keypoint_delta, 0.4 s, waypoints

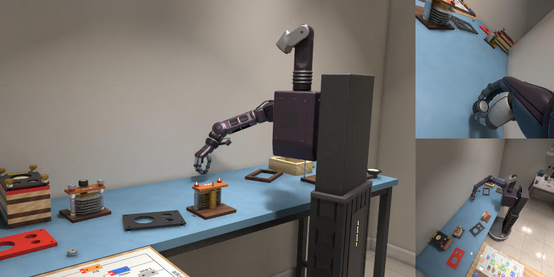R -13 399 1678, 0 100 0, -83 0 -56, 21, tips 12 23 104, 22 56 105, 6 58 106, -8 34 51, -15 29 50. Base. Camera 455, 0 15 99, 100 -1 0

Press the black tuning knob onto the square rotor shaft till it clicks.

R471466359481501499518501501t506536481i496481493m499483493r500500500l501501500 B500500500
